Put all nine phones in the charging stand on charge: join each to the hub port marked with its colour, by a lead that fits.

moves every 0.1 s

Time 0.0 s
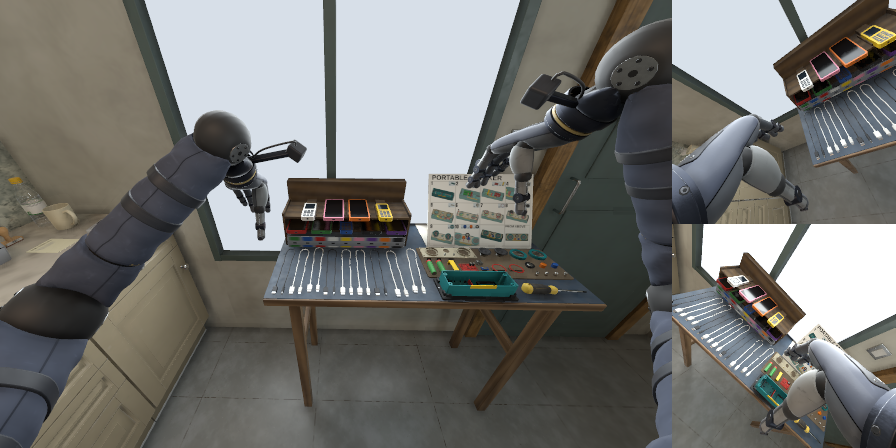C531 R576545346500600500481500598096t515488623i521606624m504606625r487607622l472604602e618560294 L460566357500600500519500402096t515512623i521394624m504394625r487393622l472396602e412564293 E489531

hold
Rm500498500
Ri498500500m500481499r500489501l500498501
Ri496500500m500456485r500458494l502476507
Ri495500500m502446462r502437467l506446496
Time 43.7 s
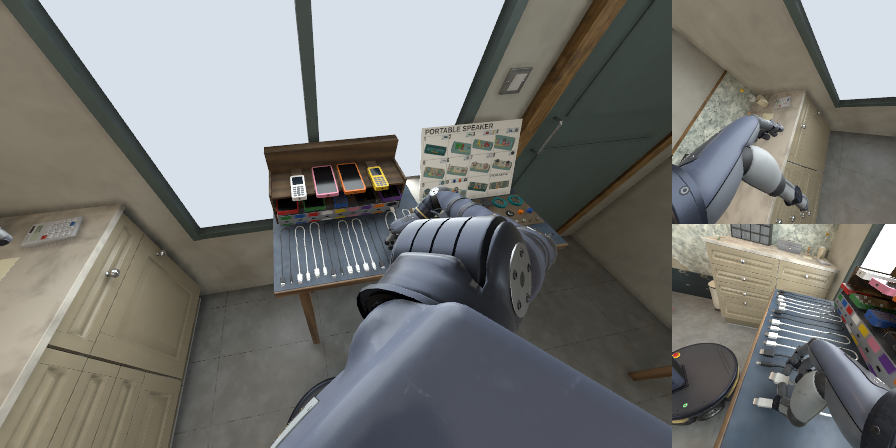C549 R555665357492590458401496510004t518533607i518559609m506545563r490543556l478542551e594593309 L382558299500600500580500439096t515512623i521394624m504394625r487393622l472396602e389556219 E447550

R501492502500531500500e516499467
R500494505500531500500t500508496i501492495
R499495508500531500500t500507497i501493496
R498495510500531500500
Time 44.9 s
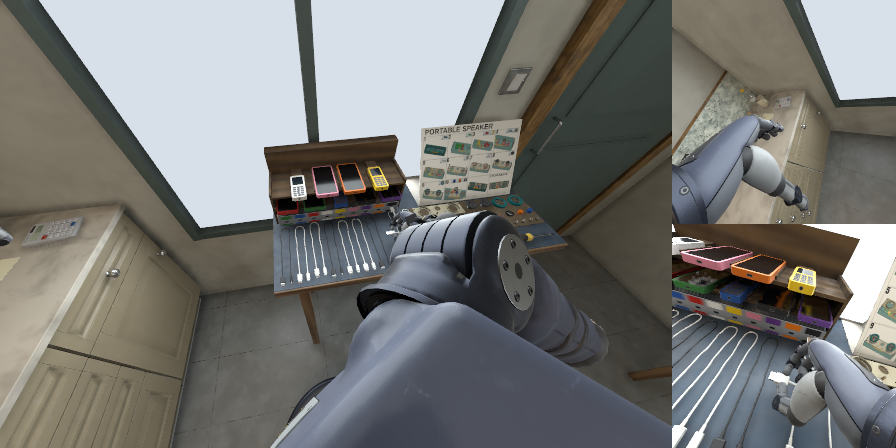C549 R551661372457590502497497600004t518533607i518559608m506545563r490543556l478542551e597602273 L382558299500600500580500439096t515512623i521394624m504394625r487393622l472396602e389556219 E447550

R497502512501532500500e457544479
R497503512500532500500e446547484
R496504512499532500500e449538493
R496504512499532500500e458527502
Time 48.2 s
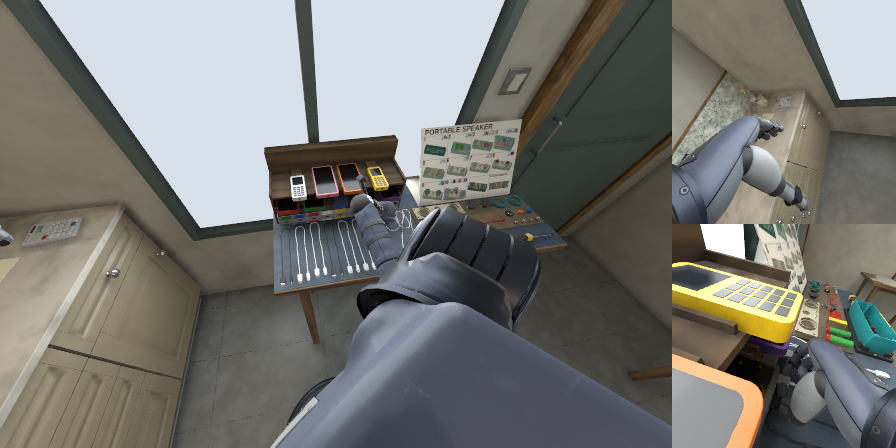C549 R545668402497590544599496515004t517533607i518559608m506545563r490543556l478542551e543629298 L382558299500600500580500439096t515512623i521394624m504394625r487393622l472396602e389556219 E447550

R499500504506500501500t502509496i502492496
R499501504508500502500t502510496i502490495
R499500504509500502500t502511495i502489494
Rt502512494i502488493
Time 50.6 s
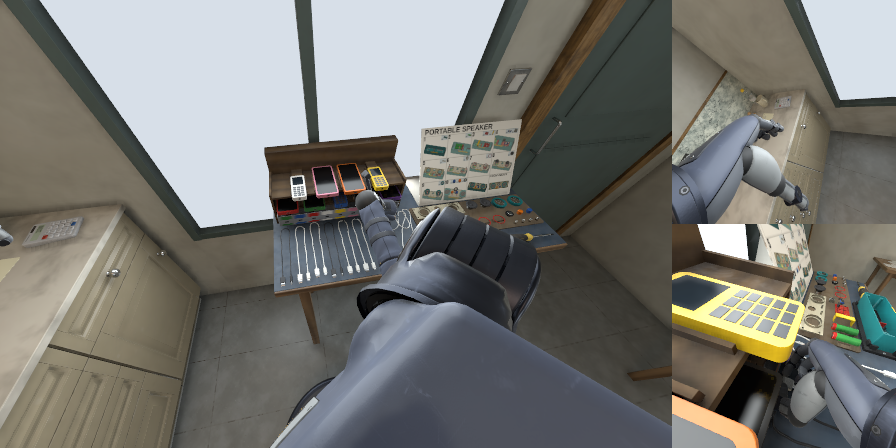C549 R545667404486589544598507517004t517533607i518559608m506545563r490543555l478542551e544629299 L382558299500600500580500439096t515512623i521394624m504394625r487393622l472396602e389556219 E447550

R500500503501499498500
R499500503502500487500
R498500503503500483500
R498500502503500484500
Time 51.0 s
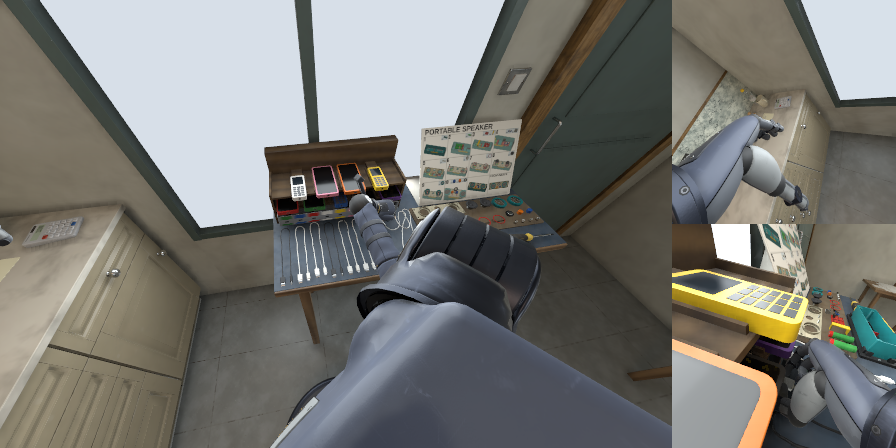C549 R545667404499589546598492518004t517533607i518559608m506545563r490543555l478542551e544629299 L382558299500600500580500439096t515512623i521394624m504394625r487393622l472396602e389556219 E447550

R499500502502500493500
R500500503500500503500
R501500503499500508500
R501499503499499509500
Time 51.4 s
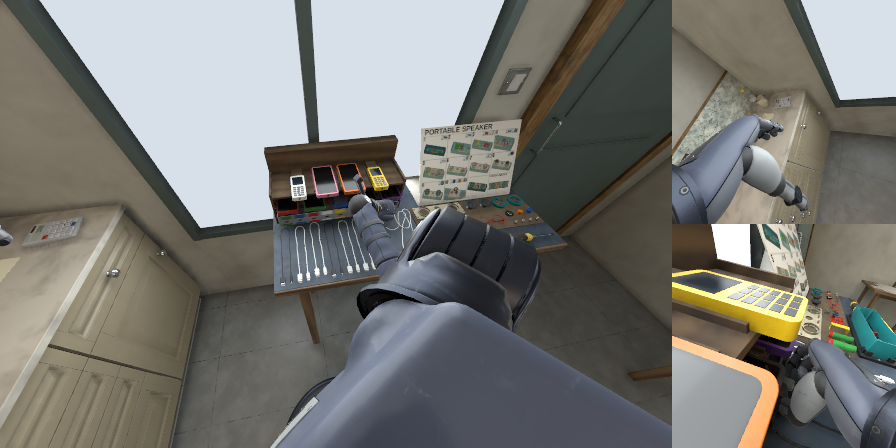C549 R545667404498589547598493518004t518533607i518559609m506545563r490543555l478542551e543629299 L382558299500600500580500439096t515512623i521394624m504394625r487393622l472396602e389556220 E447550

hold
R500500503500500502500
hold
hold
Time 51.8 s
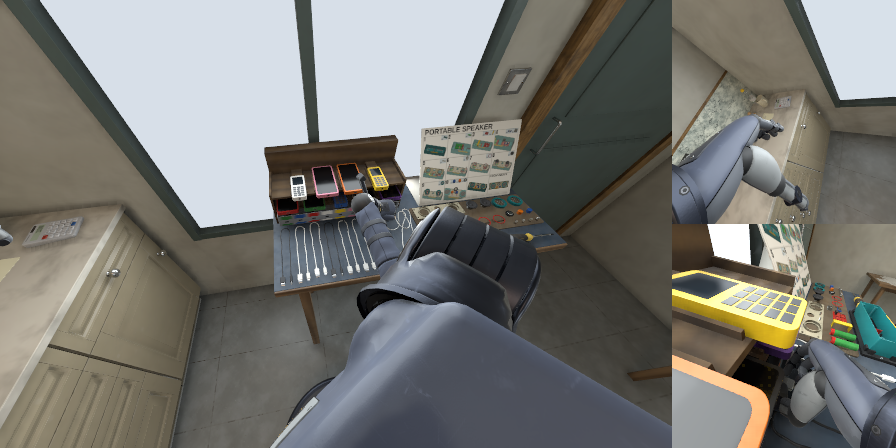C549 R545667404495589546598496518004t517533607i518559609m506545563r490543555l478542551e544629299 L382558299500600500580500439096t515512623i521394624m504394625r487393622l472396602e389556220 E447550

R500500501
R501500498
R502500494
R503501490499501500500t502510495i502492495
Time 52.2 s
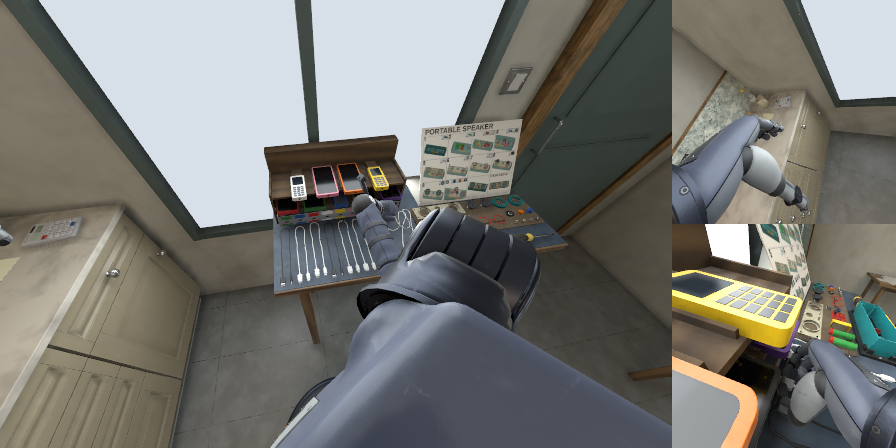C550 R546667402495589546598496518004t518533607i518559609m506545563r490543555l478542551e544629297 L382558299500600500580500439096t515512623i521394624m504394625r487393622l472396602e389556219 E447550

R504503485498501500500t502506497i501494497
R506504482498501499500
R506506483498501499500e507502488
R506508485498501500500
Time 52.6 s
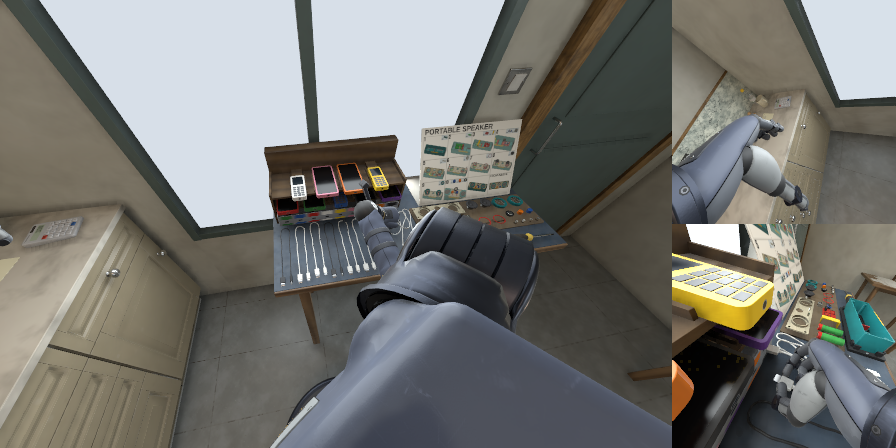C549 R548669395496590543599496517004t519533607i518559609m506545563r490543555l478542551e546630292 L382558299500600500580500439096t515512623i521394624m504394625r487393622l472396602e389556219 E447550

R504507489498501500500
R502505493
R501504497
R500503499
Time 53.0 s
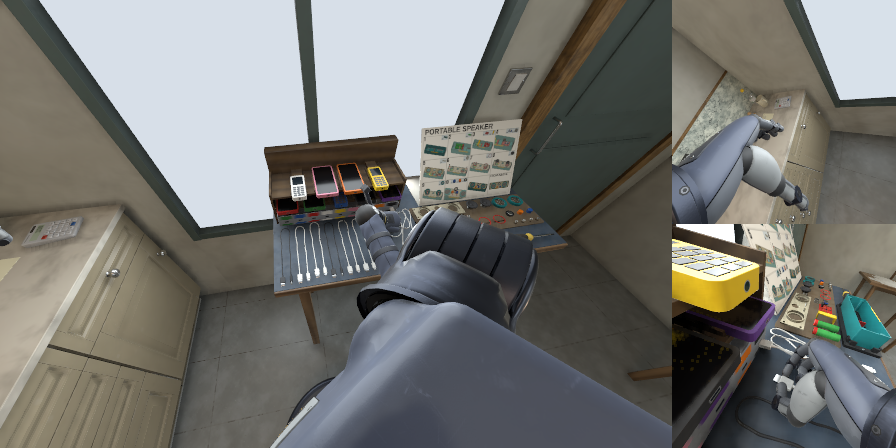C549 R549671392497591542599496516004t519533607i518559609m506545563r490543556l478542551e547631289 L382558299500600500580500439096t515512623i521394624m504394625r487393622l472396602e389556219 E447550

hold
R500501500
hold
Rt500507497
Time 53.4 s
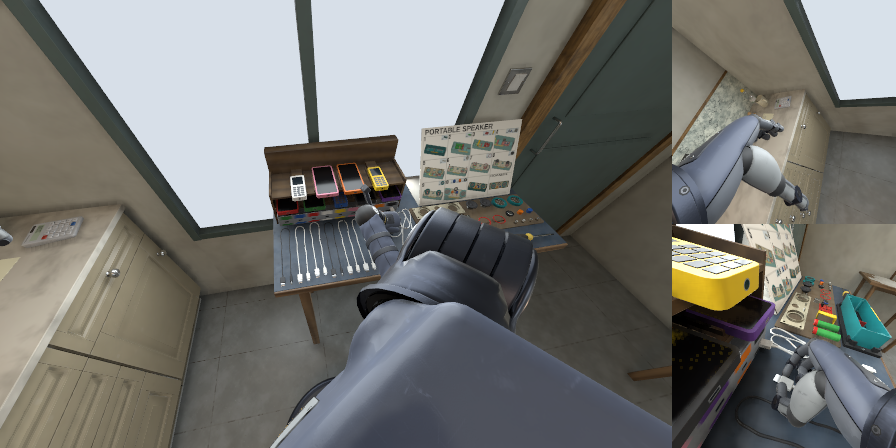C549 R549671392497591542599496516004t519533607i518559608m506545563r490543555l478542551e547631289 L382558299500600500580500439096t515512623i521394624m504394625r487393622l472396602e389556219 E447550

Rt500506497i501495497
Rt500502499i500498499
R500502500t500499500i500501500
R500503499500501500500t500497500i500502500
R500503497500503500500
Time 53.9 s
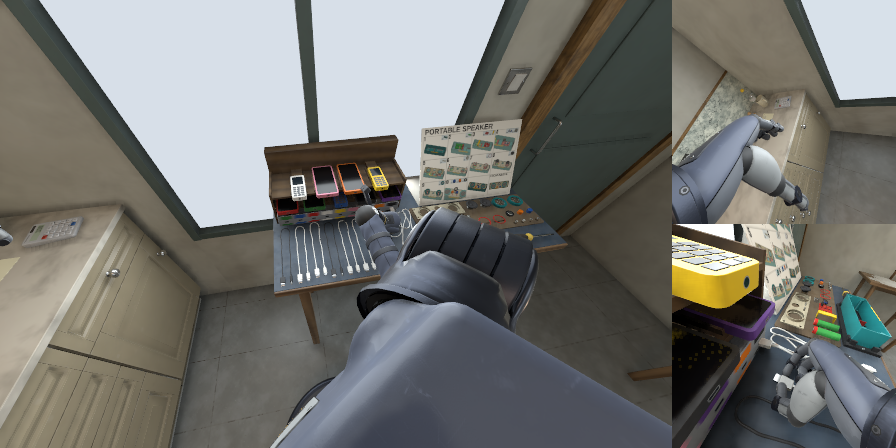C549 R549672392497591542599496516005t519532607i518559608m506545563r490543555l478542551e547631289 L382558299500600500580500439096t515512623i521394624m504394625r487393622l472396602e389556219 E447550

R500502496500505500500
R500502495500505500500t500501500i500502500m500500501r500499501l500500501
R500503497500504500500m500499503r500498502l500499502e501500501
R500504498r500499502e506499502
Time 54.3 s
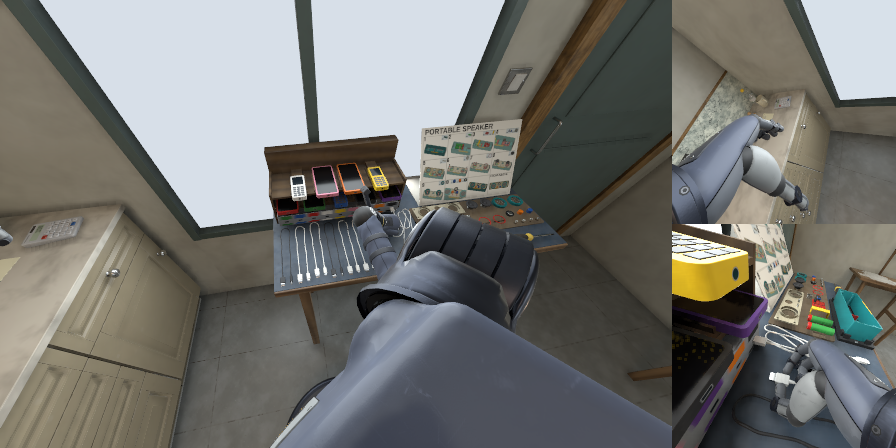C549 R549673390500590543600496509007t520531606i518562608m506544564r490542557l478541552e545631289 L382558299500600500580500439096t515512623i521394624m504394625r487393622l472396602e389556219 E447550

R501504499t498501501e504499501
Rr500500501l501500501e501499500
Ri499500500
Rt497500501
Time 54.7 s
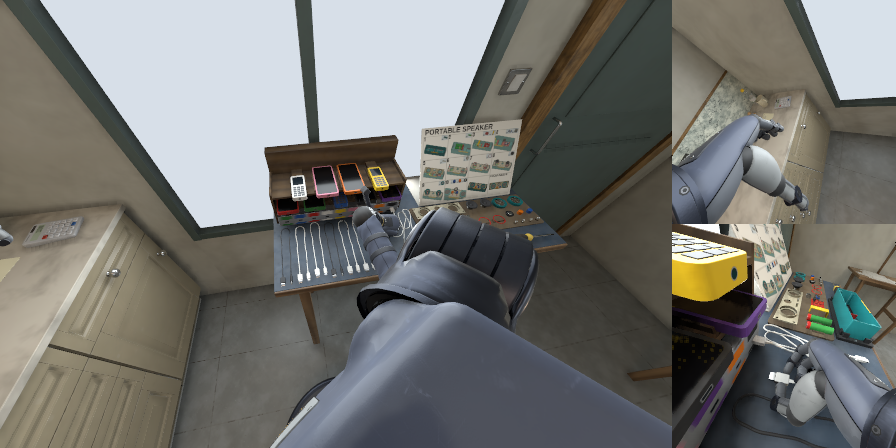C549 R549673390500590543600496508007t520532606i518563608m506544566r490542558l478541553e546631290 L382558299500600500580500439096t515512623i521394624m504394625r487393622l472396602e389556219 E447550

Rt497504500i501496500m500500508r500498508l501498507
R502504499500496500500t497505500i500495500
R502504499500492500500t498502500i500499500m500500506
R502504499499494499500t499504498i501496497m500500501r500501500l500501500
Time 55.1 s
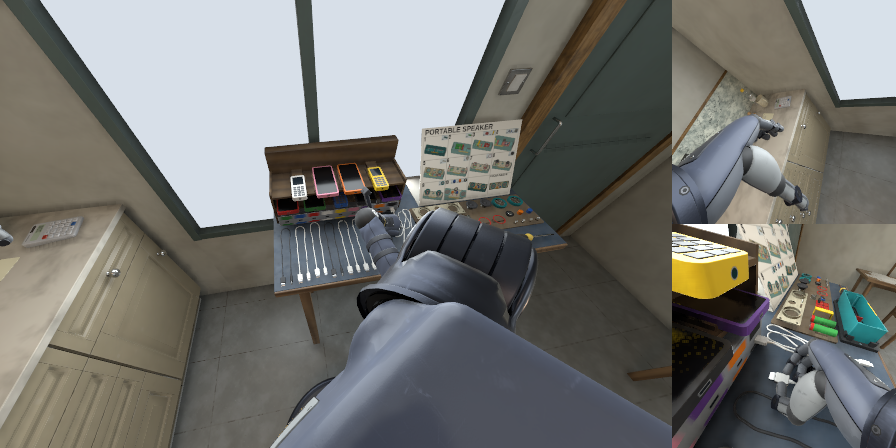C549 R549673390497590543599496515004t520533607i518561608m506543574r490540566l479539560e548631289 L382558299500600500580500439096t515512623i521394624m504394625r487393622l472396602e389556219 E447550

Rt499509496i502491495m500500497r500500497l500500498
Rt499512495i502488494r500500497l501500497
Rt499512495m500500497r500500497l501500497
Rm500500497r500500497
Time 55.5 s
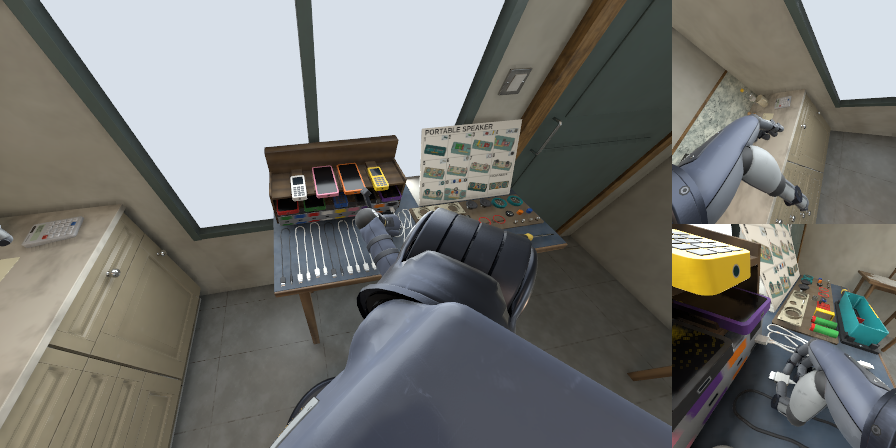C549 R549673390497590543599496515003t520533606i518560608m506543570r490540562l479539556e549630288 L382558299500600500580500439096t515512623i521394624m504394625r487393622l472396602e389556219 E447550

R501503500t499512494m500500497r500500497l500500498
R501501500m500500497r500500497l500500498
R501500500
R501498500m500500497r500501497l500501498
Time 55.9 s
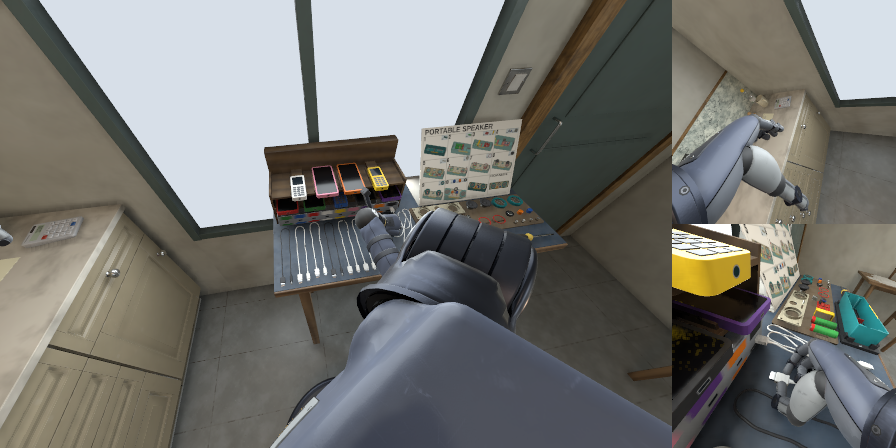C549 R549673390497591542599496515003t520534606i518560608m506543566r490540559l479539554e549630288 L382558299500600500580500439096t515512623i521394624m504394625r487393622l472396602e389556219 E447550

R501497500
R500496500t499508496i502491495m500501497l500501498
R500494500t499505498i501494497r499501499
R500494500l500501499
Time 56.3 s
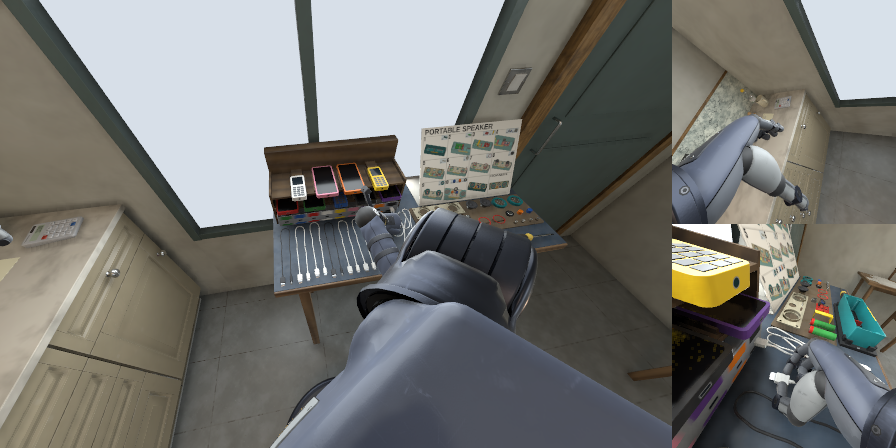C549 R549671390497591542599496516004t519534606i518561608m506544563r490541557l478540552e549630288 L382558299500600500580500439096t515512623i521394624m504394625r487393622l472396602e389556219 E447550

R499495500m500501499r500501499
R499497501r500502499l500501499
R498496501
R497495501
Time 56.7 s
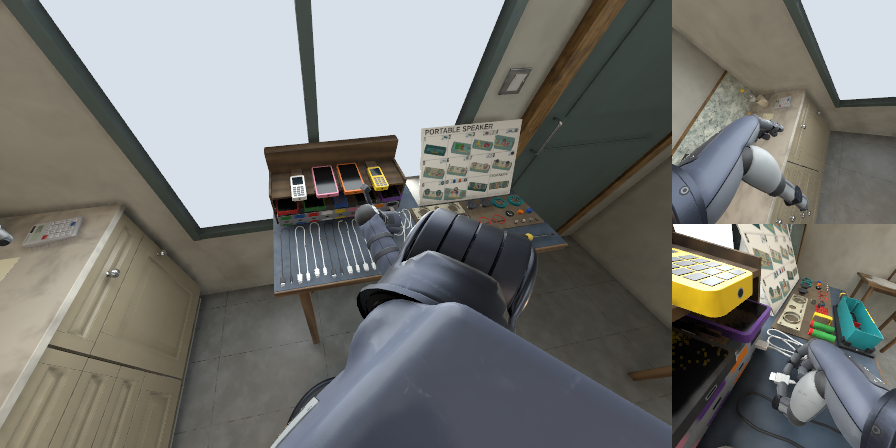C549 R549669390497591542599496516004t519534607i518561608m506545562r490543556l478542551e549630288 L382558299500600500580500439096t515512623i521394624m504394625r487393622l472396602e389556219 E447550

R497495501501500501500
R498496502
R498498502
R499498503
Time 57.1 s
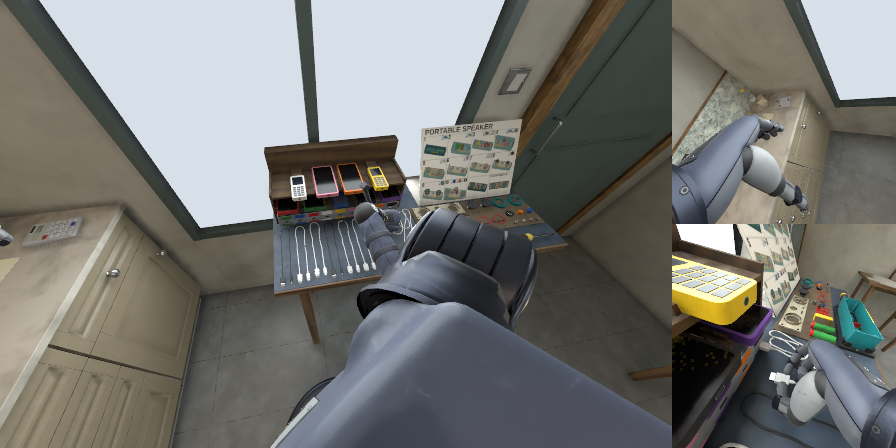C549 R547667391496590543599497515004t519534607i518561608m506545562r490543556l478542551e548630289 L382558299500600500580500439096t515512623i521394624m504394625r487393622l472396602e389556219 E447550

R499499505
R499499506
R499500506
R499500505
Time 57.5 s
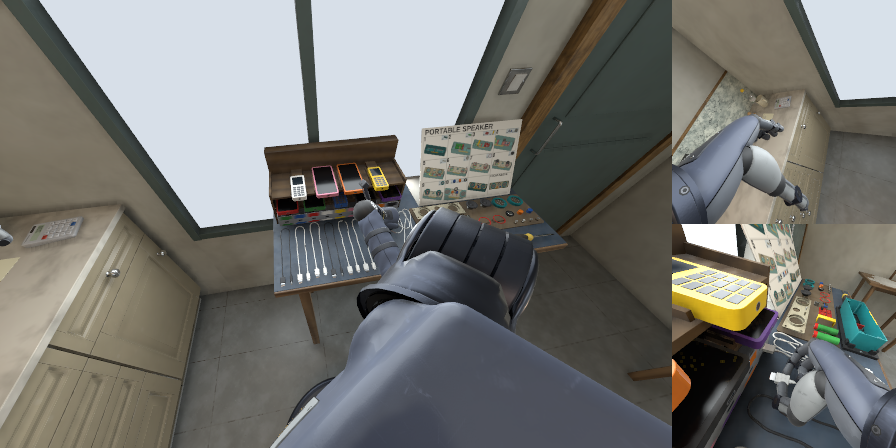C549 R547667394497590543599496515004t519534607i518561608m506545562r490543556l478542551e547630291 L382558299500600500580500439096t515512623i521394624m504394625r487393622l472396602e389556219 E447550

R499500503
hold
R500500500
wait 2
R498500508500504500500
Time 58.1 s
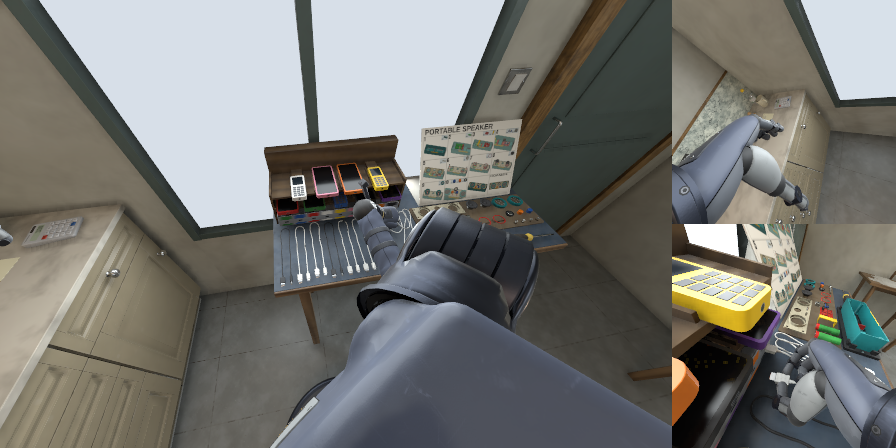C549 R547667395497590543599496515004t519534607i518561608m506545562r490543556l478542551e547630292 L382558299500600500580500439096t515512623i521394624m504394625r487393622l472396602e389556219 E447550

R496500515500508500500
R496500514
R498500510500502499500
R499500506
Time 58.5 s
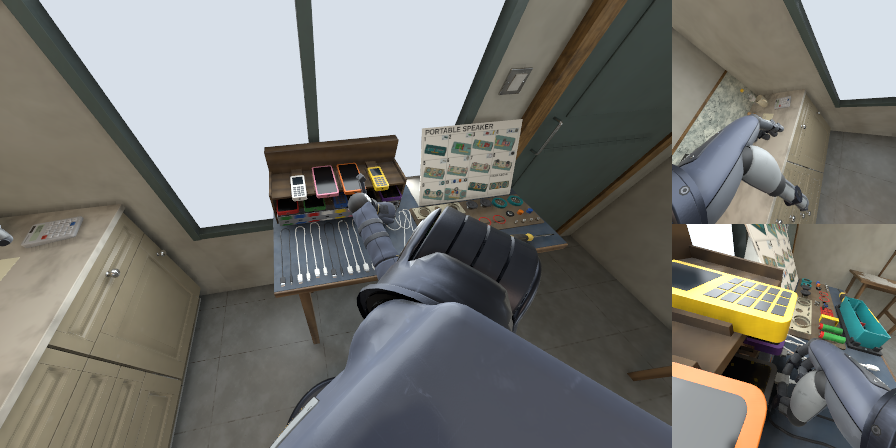C550 R546667400500590543600496508004t519534607i518561608m506545562r490543556l478542551e542629299 L382558299500600500580500439096t515512623i521394624m504394625r487393622l472396602e389556219 E447550

R499500503
R500500502
R500500503
R499500503501500501500e503499503
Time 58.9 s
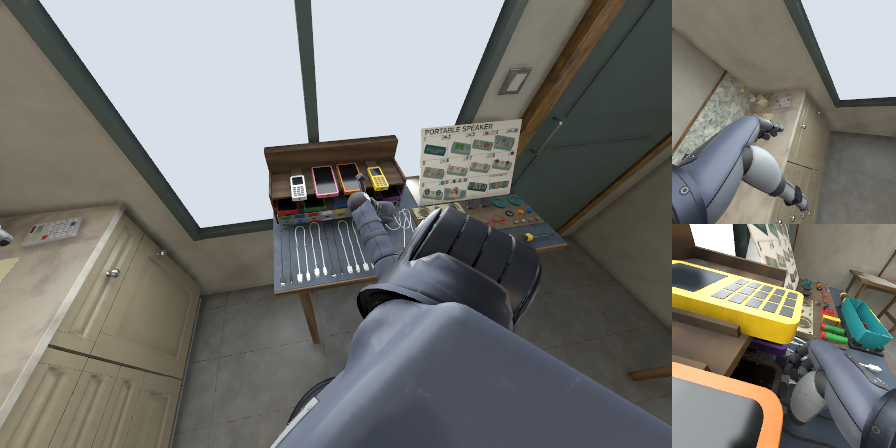C549 R545668402500590543600496508004t518534606i518561608m506545562r490543556l478542551e541628301 L382558299500600500580500439096t515512623i521394624m504394625r487393622l472396602e389556219 E447550

R499500503502500501500
R500500503504500501500t501506497
R499500503506500501500t501507496i501492496
R499500504508500501500t502509496
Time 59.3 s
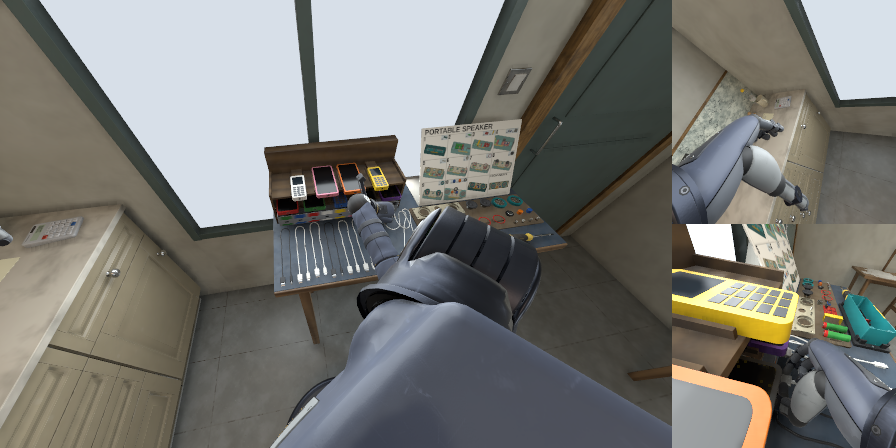C549 R545667403499587550600497507004t517534606i518560608m506545562r490543556l478542551e542629300 L382558299500600500580500439096t515512623i521394624m504394625r487393622l472396602e389556219 E447550

R499500504509500501500t502510495i502490495
Rt503511495
R499500503502499501500t503512495i502488494
Rt502512494
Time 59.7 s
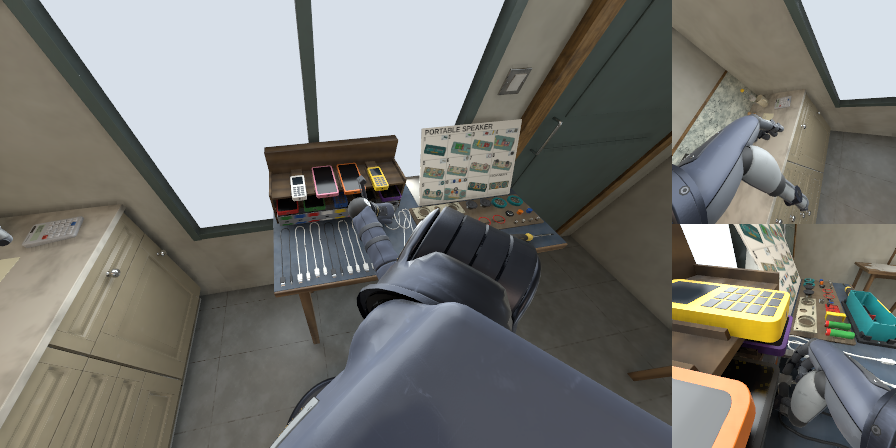C549 R545667403498583555600498508004t517534606i518560608m506545562r490543556l478542551e543629298 L382558299500600500580500439096t515512623i521394624m504394625r487393622l472396602e389556219 E447550

R500500502
hold
R500500501t502508496i502492495m500499503r500499502l500499501
R500501500t501501499i500499498m500499506r500499503l501498506
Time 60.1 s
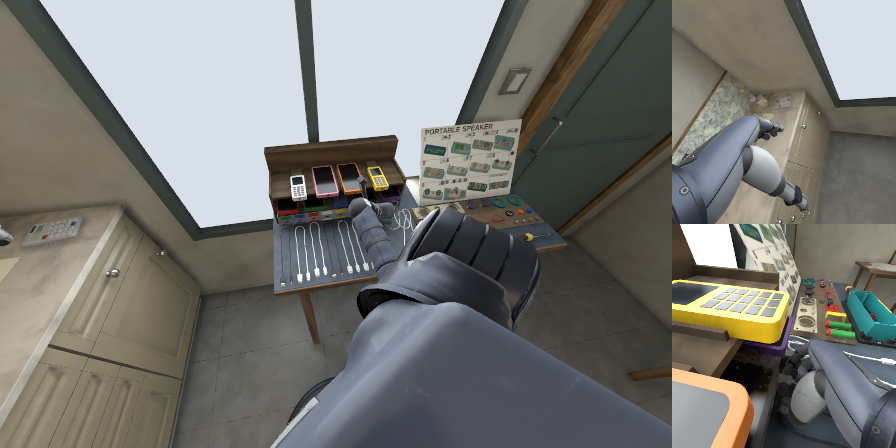C549 R545667403497583555600498508004t517534606i518561608m506545564r490542557l478541552e543629297 L382558299500600500580500439096t515512623i521394624m504394625r487393622l472396602e389556219 E447550

Rt501496501i500503499m500499509r500498508l501498505
R500501499498500499500t501495502i500504500m500500506r500499505
R502502495494498498500t501495501i500504500l500500502
R503503492491495498500t500498500m500500503r500500502
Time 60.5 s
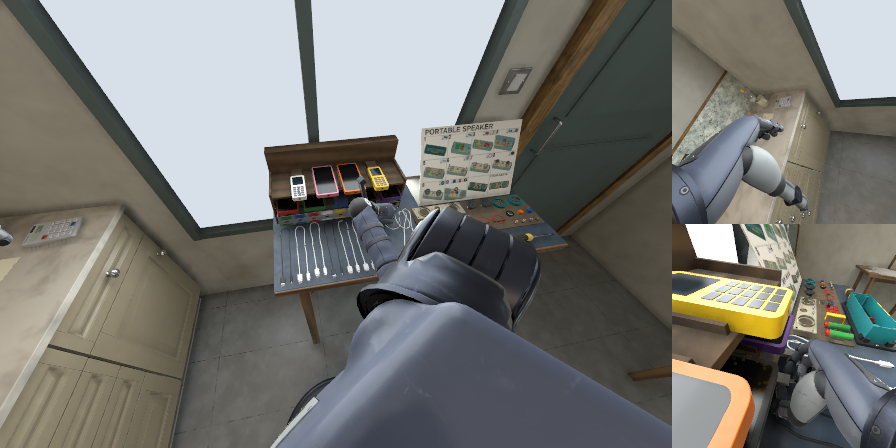C549 R545668402498586550599497510011t518528607i518565607m506544571r490541563l478539557e544629297 L382558299500600500580500439096t515512623i521394624m504394625r487393622l472396602e389556219 E447550

R503503491491495498500t500500499i499500500l500500502
R503503492491496498500r500500502
R502502495494497499500i500499500m500500501r500500502l500500502
hold
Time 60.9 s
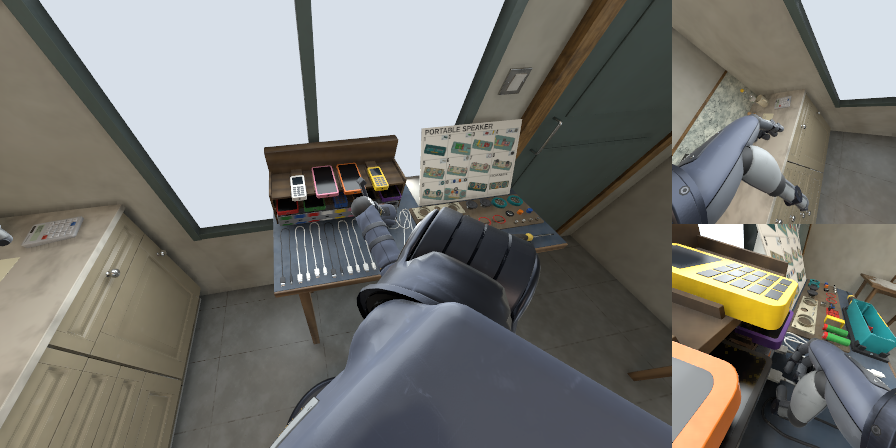C549 R546670399497591541599496516011t518529606i518565608m506544574r490541566l478539559e546629297 L382558299500600500580500439096t515512623i521394624m504394625r487393622l472396602e389556219 E447550

Rr500499501l501500501
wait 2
Rt500504500i501496500
Rt500505500
Ri500495500
Ri500495500
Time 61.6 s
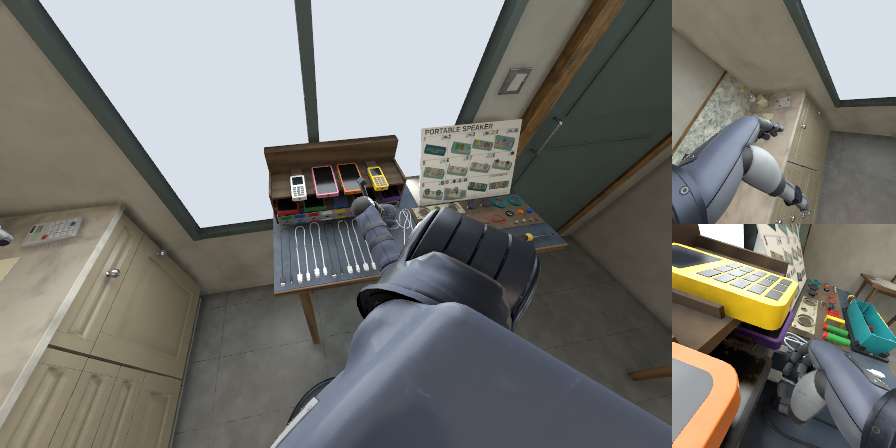C549 R546669399497591541599496516004t518533606i518560608m506544574r490540566l479539560e546629297 L382558299500600500580500439096t515512623i521394624m504394625r487393622l472396602e389556219 E447550

Rt500502500i500495500
R499500500t500502500i501495500
R499499501t500503500i501495500
R499498502t500503500i499500500
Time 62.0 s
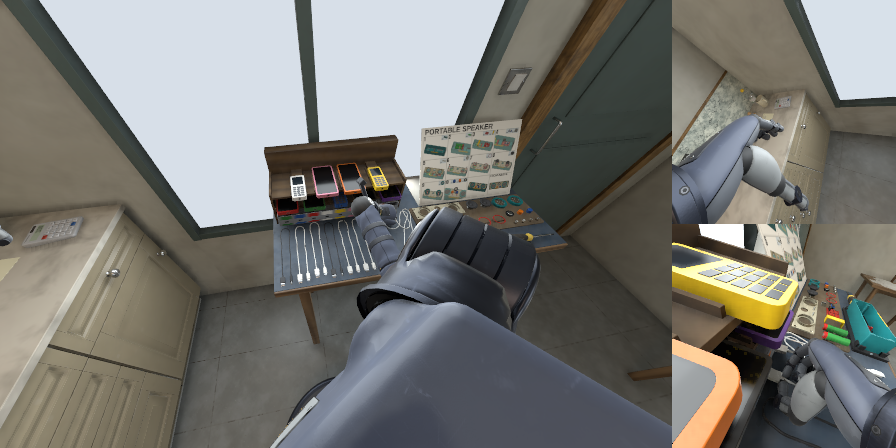C549 R546669399497591541599496516000t517535607i519555608m506544574r490540566l479539560e546629297 L382558299500600500580500439096t515512623i521394624m504394625r487393622l472396602e389556219 E447550

R499498504t501503498i501496498
R499499505t502513492i503487491m500500497r500500498l500500498
R498499507t504520486i505479485r500500497
R497499508t504522485i505479484m500500497r500500497l501500497
